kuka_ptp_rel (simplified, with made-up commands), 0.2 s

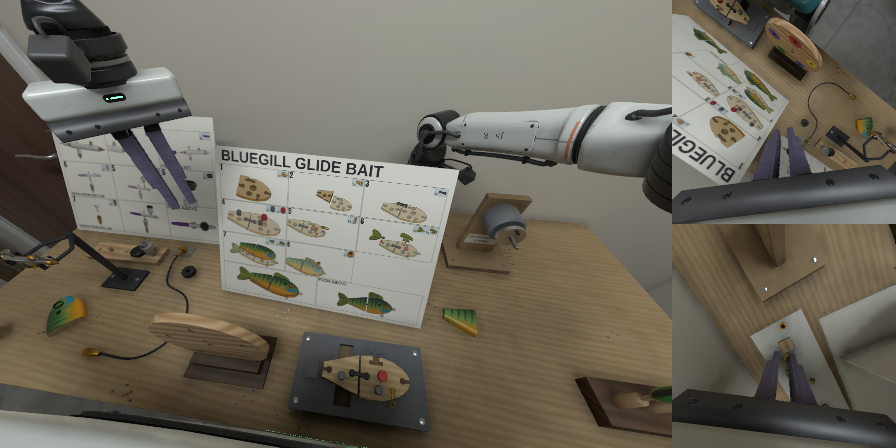R joints 102 13 -122 60 -63 67 -14, 601 -115 21, 5 6 -100, -79 61 0, 16. L joints 140 57 -120 107 118 -96 -91, 401 295 227, 0 0 -100, -70 72 0, 13. Torso joints 388. Base. Head 7 46. Camera 150 10 458, 69 8 -72, 12 -99 0

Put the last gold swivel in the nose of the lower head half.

R: GRIP(0.1)
